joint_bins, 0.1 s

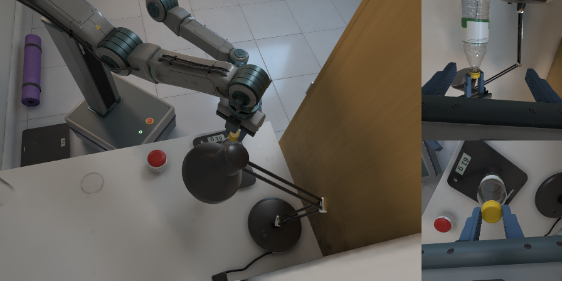R joints 62 -3 46 -1 -108 96, 793 -206 236, -1 0 -100, 100 -6 -1, 31. L joints 29 -12 57 82 -51 -94, 754 -65 146, 54 -84 0, 84 54 0, 105. Torso joints 879. Camera 898 -588 920, -19 42 -89, 85 52 6

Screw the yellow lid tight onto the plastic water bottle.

128 128 127 128 128 128 48 128 128 128 128 128 128 244 128
